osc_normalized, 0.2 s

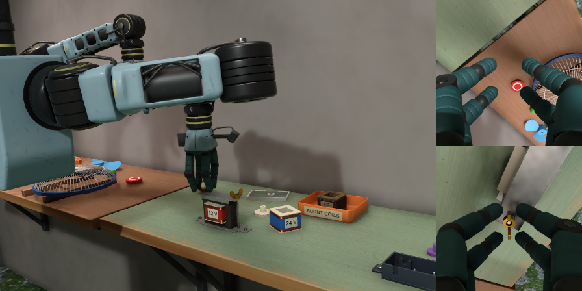R 392 -197 91, 0 0 -100, -90 -44 0, 13, tips 19 -14 131, 19 15 131, -19 15 131, -19 -15 131. L 440 80 256, 0 0 -100, -79 61 0, 26, tips 19 21 131, 19 -21 131, -19 -21 131, -19 21 131. Base. Camera -332 -894 367, 73 65 -18, 65 -75 -6

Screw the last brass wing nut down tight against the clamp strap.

[0.000, 0.000, 0.000, 0.000, 0.000, 0.000, 0.93, 0.006, 0.019, 0.000, 0.000, -0.017, 0.000, 0.000, -0.017, 0.000, 0.000, 0.015, 0.000, 0.000, 0.000, 0.000, 0.000, 0.000, 0.000, 0.54, 0.000, 0.000, 0.000, 0.000, 0.000, 0.000, 0.000, 0.000, 0.000, 0.000, 0.000, 0.000, 0.000, 0.000, 0.000]
